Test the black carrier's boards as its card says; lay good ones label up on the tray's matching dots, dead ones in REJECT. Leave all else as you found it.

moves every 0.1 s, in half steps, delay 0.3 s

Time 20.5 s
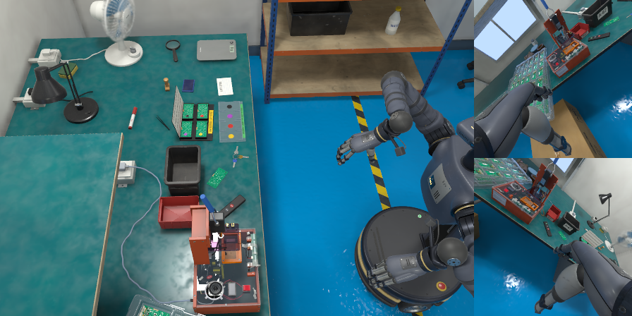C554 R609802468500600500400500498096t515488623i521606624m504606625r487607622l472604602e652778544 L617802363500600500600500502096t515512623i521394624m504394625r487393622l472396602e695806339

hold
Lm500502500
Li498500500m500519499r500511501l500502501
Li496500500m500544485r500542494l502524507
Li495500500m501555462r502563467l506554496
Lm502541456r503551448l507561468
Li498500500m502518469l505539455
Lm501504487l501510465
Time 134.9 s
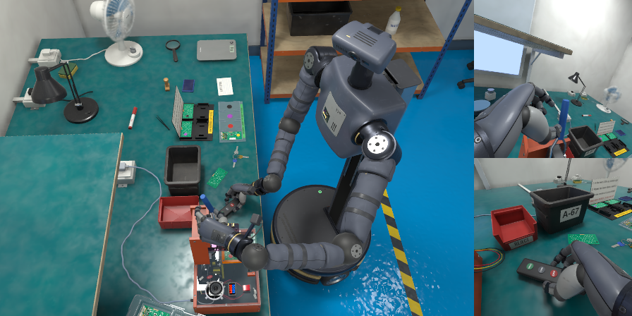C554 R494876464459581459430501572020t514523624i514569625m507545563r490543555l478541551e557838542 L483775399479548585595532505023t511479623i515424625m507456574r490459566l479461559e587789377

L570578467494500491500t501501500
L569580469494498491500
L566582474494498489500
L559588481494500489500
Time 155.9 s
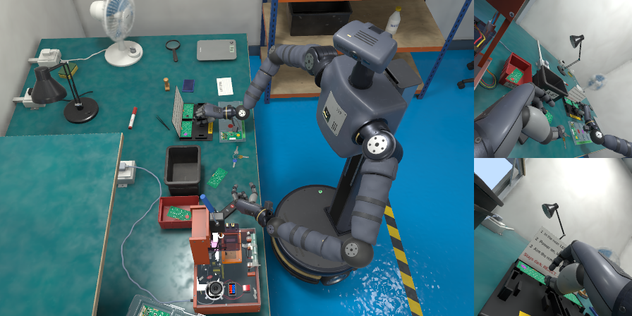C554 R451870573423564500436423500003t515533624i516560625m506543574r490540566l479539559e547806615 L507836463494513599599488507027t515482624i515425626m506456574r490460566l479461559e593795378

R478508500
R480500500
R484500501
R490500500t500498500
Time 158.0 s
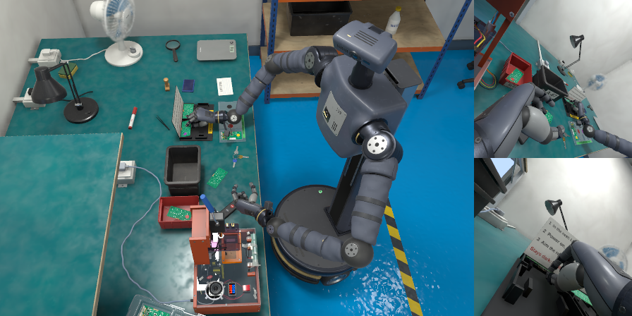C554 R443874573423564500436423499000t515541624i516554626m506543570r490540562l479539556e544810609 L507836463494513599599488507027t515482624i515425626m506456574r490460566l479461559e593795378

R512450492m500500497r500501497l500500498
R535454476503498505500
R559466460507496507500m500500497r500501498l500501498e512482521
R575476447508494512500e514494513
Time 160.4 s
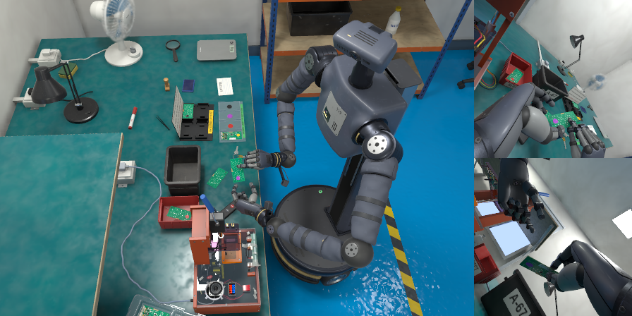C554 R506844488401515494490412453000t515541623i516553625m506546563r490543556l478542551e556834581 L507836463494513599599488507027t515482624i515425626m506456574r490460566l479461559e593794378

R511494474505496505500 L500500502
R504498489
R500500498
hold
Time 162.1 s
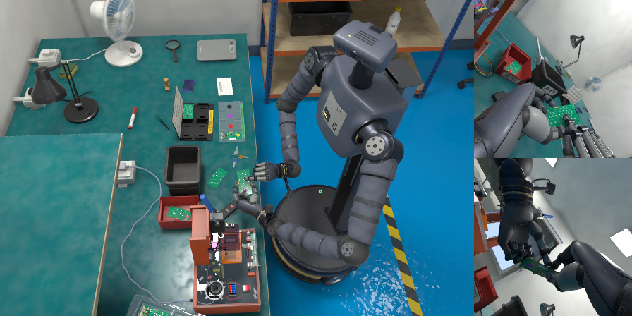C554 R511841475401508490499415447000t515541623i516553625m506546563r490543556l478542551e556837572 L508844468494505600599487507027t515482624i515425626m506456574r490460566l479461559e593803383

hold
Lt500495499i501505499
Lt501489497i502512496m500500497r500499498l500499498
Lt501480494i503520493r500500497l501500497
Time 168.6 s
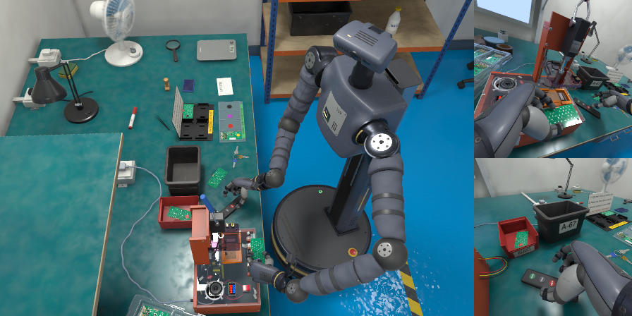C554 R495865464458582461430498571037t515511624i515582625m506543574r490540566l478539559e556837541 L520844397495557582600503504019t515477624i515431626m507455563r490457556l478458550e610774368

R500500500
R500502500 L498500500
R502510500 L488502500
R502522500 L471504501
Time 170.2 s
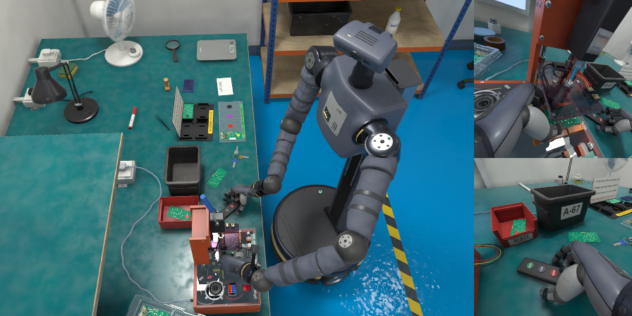C554 R495877464459582459429500571037t515511624i515582625m506543574r490540566l478539559e559838541 L495852406501563578600495503019t515477624i515431626m507455563r490457556l478458550e584779375

L498502500497500504500
L500502500497500506500
L502502500497498506500
L502500500497498506500
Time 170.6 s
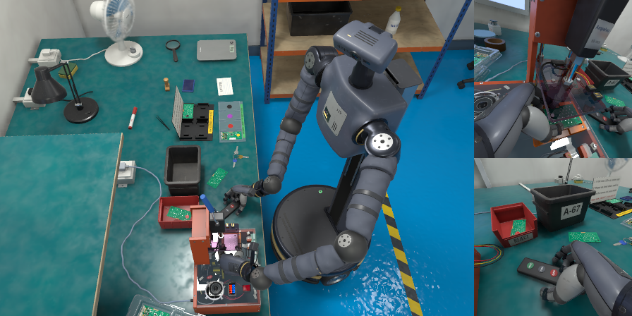C554 R495877464459582459429500571037t515511624i515582625m506543574r490540566l478539559e559838541 L495853406500565576600496503019t516477624i516431625m507455563r490457556l478458550e584779375

L502500500499500504500
hold
hold
hold
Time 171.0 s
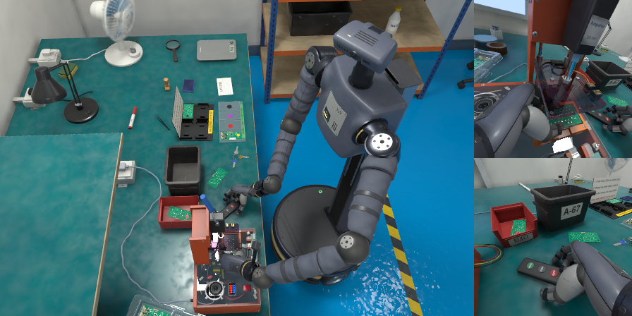C554 R495877463459582459429500571037t515511624i515582625m506543574r490540566l478539559e559838541 L495854406498567575600500504019t516477624i516431625m507455563r490457556l478458550e586779375

Rt500508500i500491500 Lt500489498i501510498m500500501r500501501l501501501
Rt500512500i500488500 Lt500495499i500504499m500501505r500502503l501502503
Rt500511500i500488500 Lt500503500i500496500m500501506r500501505l501501505
Rt500510500i500495500 Lt500505500i500494500m500502508r500501506l500502505
Rt500499500 Lt500506500i500493500m500501507r500501504l500501503
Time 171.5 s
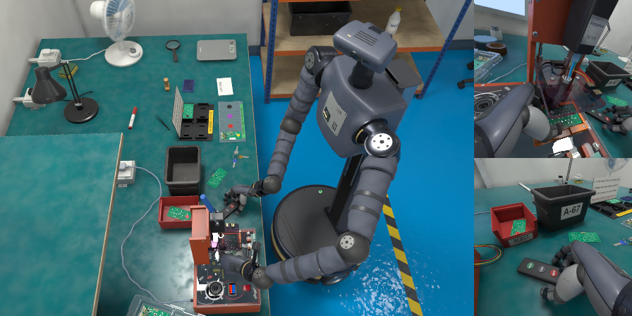C554 R495877464459582459429500571027t515517625i515575625m506543574r490540566l478539559e559838541 L495854406498566575600500503019t515477624i516431625m507455564r490458557l478459552e586780375

Rt501508498i502489498m500500498r500500499l501500499 Lr500500502
Rt502517495i503479494m500500497r500500497l501500497 Li500499500r500500502l501500502
Rt502524493i503475492m500500497 Lr500500502
Ri503477492m500500497r500500497l501500497 Lr500500502
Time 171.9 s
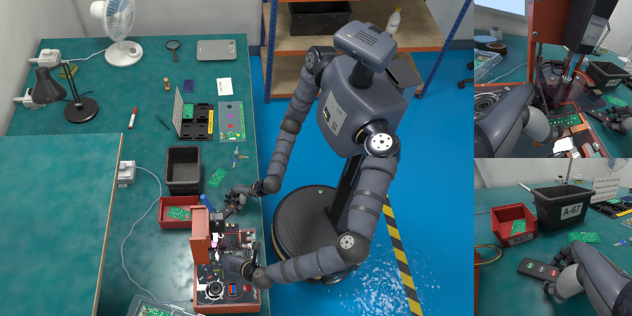C554 R495877464459582459429500571021t515521625i515571626m506543574r490540566l479539559e559838541 L495854406498566575600500503026t515482624i515424625m507457573r490459562l478460556e586780375

Rt502526493i504475492m500500497r500500497l501500498 Lr500500502l500500502
Rm500500497l500500498
Rm500500497r500500497l500500498 Lr500501501
Lr500501501
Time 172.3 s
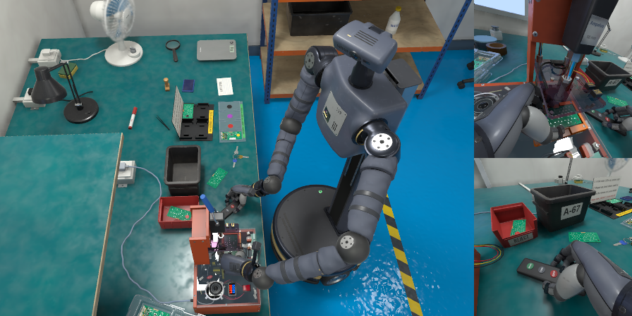C554 R495877464459582459429500571019t515522624i515569625m506543570r490540562l479540556e559838541 L495854406498566575600500503027t515483624i515424625m507457574r490459565l479461558e586780375

R500492500m500500497r500501497l500501498 L500496500502500502500
R500482500 L503492496503500505500
R502466500502498500500m500500497r500501498l500501498e489498504 L507486485507498505500
R506450501506494501500 L514478468507498503500
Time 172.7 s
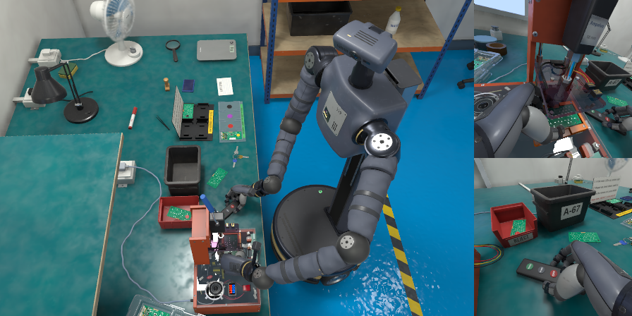C554 R495877463459582459429500571019t514522624i516569625m506543567r490540559l479540553e559838541 L495853406497566575600500503027t515483624i515424625m507457574r490460566l478461560e586780375

R510440502512488502500 L527474454508500502500
R518436503518482503500t503526493m500501499r500501499l500501499 L542470451
R522436504524476505500 L557472456500500500500
R522436504525474507500e473492511 L568474466496500499500
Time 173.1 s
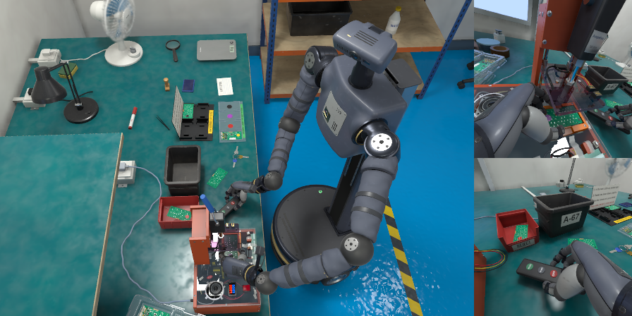C554 R496867464460583461426496567019t514522624i516569625m507543564r490541557l478541552e556838542 L498849400495562578600503504027t515483624i515424625m507457574r490460566l478461560e590779373

R522438504525474507500r499502499e468490510 L561480477494500499500
R524438505525474507500 L543488486
R524438505527474505500 L523494494
R522438504527474505500 L509498498
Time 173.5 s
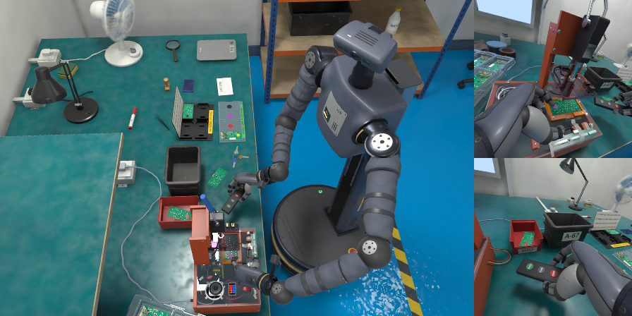C554 R501854465463588470416482551019t515523624i516569625m506544563r490542556l478542551e551836544 L511844392495564577600503505027t515483624i515424625m507457574r490460566l478461560e602774368

R522438504526474505500
R522438504525474507500t504526493m500501500e464482495
R522440504525474507500e461478492
R522444504524476505500e465478489
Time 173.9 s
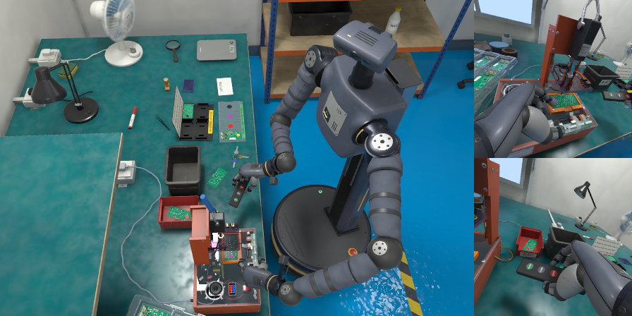C554 R506841466464591480409471529019t515522624i516569625m506544563r490543556l478542551e546834544 L514843391495564577600502504027t515483624i515424625m507457574r490460566l478461560e605773368

R520454504520480504500
R514466501514486503500
R506482501508492502500
R502492500
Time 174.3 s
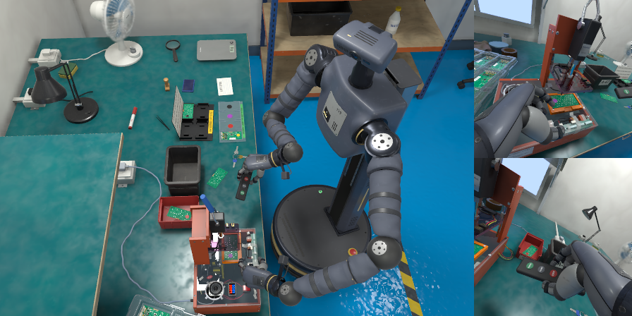C554 R510830467463592489407464509020t516523624i516569625m506545563r490543556l478542551e540830543 L514843391495564577600502504027t515483624i515424625m507457574r490460566l478461560e605773368

hold
hold
hold
L500484498500500502500
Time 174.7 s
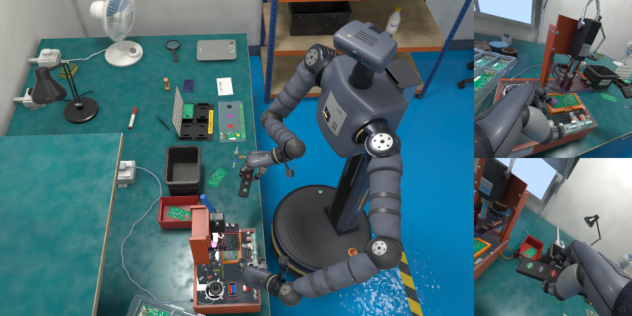C554 R511827468463592492407463502020t516523624i516569625m506545563r490543556l478542551e537828541 L514843391495564577600502504027t515483624i515424625m507457574r490460566l478461560e605773368

L499466496501500506500
L498438491502500511500
L498414487504500513500
L496400487504502513500
L494394489506502513500
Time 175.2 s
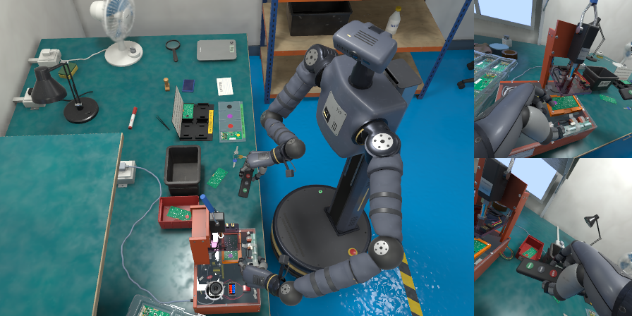C554 R511827467463592491407463503020t516523624i516569625m506545563r490543556l478542551e537829541 L513839391493564577600505504027t515483624i515424625m507457574r490460566l478461560e608770367

L485394493505500515500
L476396499505500515500
L464400507506502513500
L452406515506502511500
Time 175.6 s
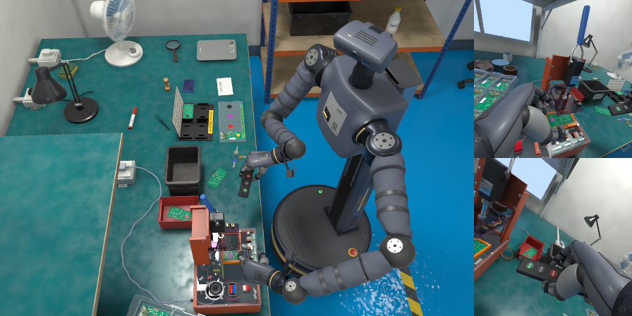C554 R511827467463592491407463503020t516523624i516569625m506545563r490543556l478542551e537829541 L512817388488560579599515504027t515483624i515424625m507457574r490460566l478461560e614765366

L442414526506502509500
L435420530506502509500e449482502
L430424533506502509500e444482507
L430426533506502509500e441480511
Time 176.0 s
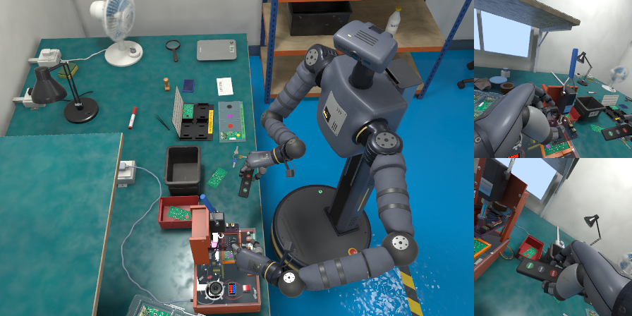C554 R511827467463592491407463503020t516523624i516569625m506545563r490543556l478542551e537829541 L503796390483556581597524504027t515483624i515424625m507457574r490460566l478461560e609762366

L432426534506502509500
L436434537506500509500
L449462543505500507500
L466492550503500505500
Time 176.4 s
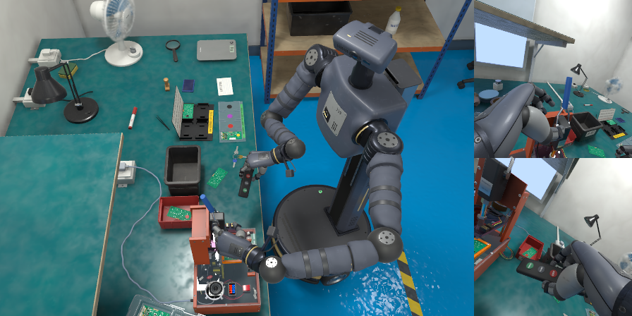C554 R511827468463592491407463503020t516523624i516569625m506545563r490543556l478542551e537829541 L489780397481551584595530503027t515483624i515424625m507457574r490460566l478461560e597757368

L485510548501500504500
L504516542500500508500
L534512525499500516500
L561504512499500526500
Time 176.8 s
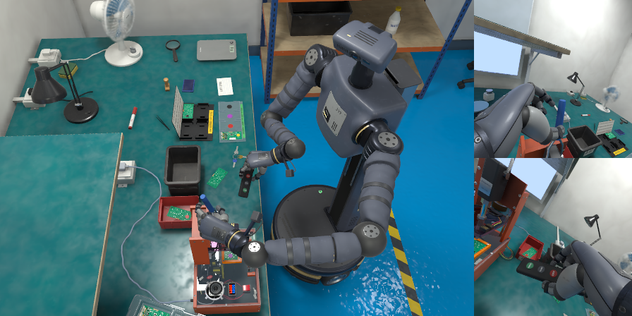C554 R511827468463592491407463503020t516523624i516569625m506545563r490543556l478542551e537829541 L479773407479547586594535504027t515483624i515424625m507457574r490460566l478461560e590757371

L575504504498500530500
L579514503498500532500i500503500
L575524504500500533500
L569534503500502533500i500504500
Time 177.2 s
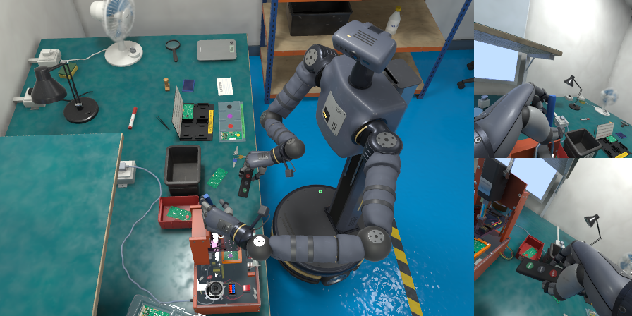C554 R511827468463592491407463503020t516523624i516569625m506545563r490543556l478542551e537829541 L487775411473545585588547503028t515483624i515422625m507457574r490460566l478461560e601763368

L561544502498502530500
L555552500498500530500i500505499
L549560501500500533500
L541566500500502533500
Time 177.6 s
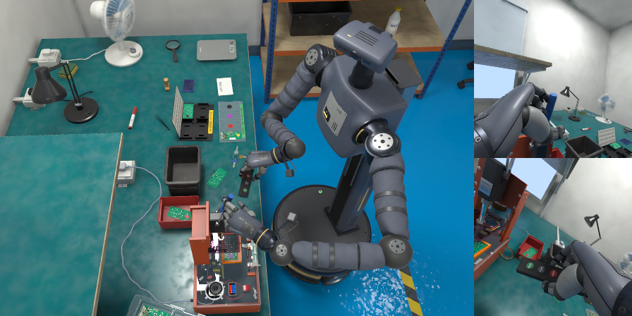C554 R511827468463592491407463503020t516523624i516569625m506545563r490543556l478542551e537829541 L501780412463538585575567503028t515483624i515422626m507457574r490460566l478461560e615771367

L529572499500502531500i500504500
L519574498498500530500
L511570498499500526500
Rt502525492 L502562498500502522500
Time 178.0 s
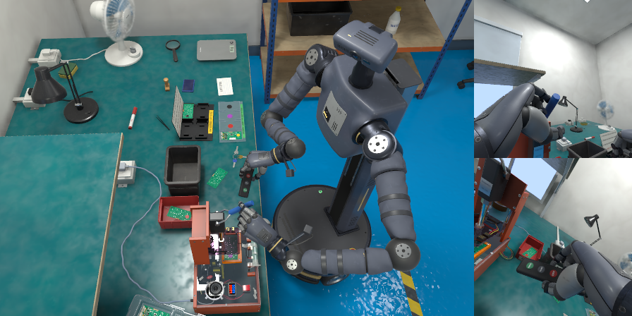C554 R511827468463592491407463503020t516523624i516569625m506545563r490543556l478542551e537829541 L511792412455529584557582502027t515483624i515424625m507457574r490460566l478461560e618778368

L496554499501502516500i499502500e467536512
L492546498500500512500i499501500
L490538498498500510500
L492530498498500508500
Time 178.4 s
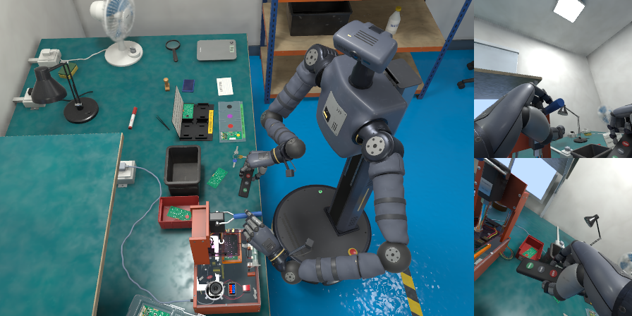C554 R511827468463592491407463503020t516523624i516569625m506545563r490543556l478542551e537829541 L513805412451521585541591501026t515483624i516426625m507457574r490460566l478461560e613787371

L496518497i499500500
L498508498500500502500
hold
hold
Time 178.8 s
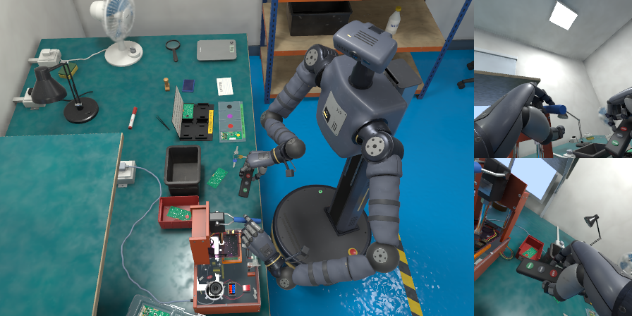C554 R511827468463592491407463503020t516523624i516569625m506545563r490543556l478542551e537829541 L511812412450518584534594501026t515483624i515425626m507457574r490460566l478461560e609792373

L505494487
L515488474502498498500
L529482457503498496500i500503499
L544480449501498494500
